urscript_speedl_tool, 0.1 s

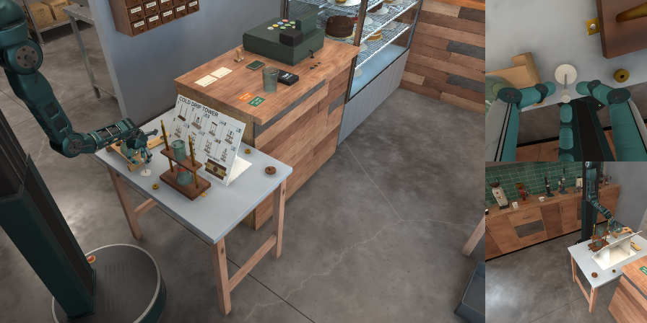R -497 1090 1265, 0 100 0, 5 0 -100, 34, tips 0 -26 152, 22 13 153, -22 13 153. Base. Camera 1181, -2 66 75, 100 3 0

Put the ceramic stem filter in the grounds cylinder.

speedl(in_tool([0.000, 0.000, 0.000, 0.00, 0.00, 0.00]), a=5)
rq_move(206)
set_thumb([0.000, 0.020, 0.000])
set_index([-0.027, -0.013, -0.001])
set_middle([0.027, -0.013, -0.001])
set_base([0.000, 0.000, 0.00])
